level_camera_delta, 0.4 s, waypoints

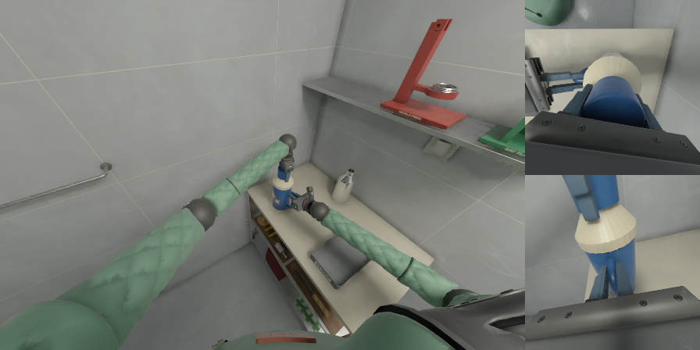R 159 745 639, -50 35 80, 85 0 53, 15. L 116 662 708, 0 100 0, -32 0 95, 70. Base. Camera 914, 0 68 73, 100 0 0

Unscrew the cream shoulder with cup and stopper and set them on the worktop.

R499502500499500500485 L501501500501506500514 B500500500
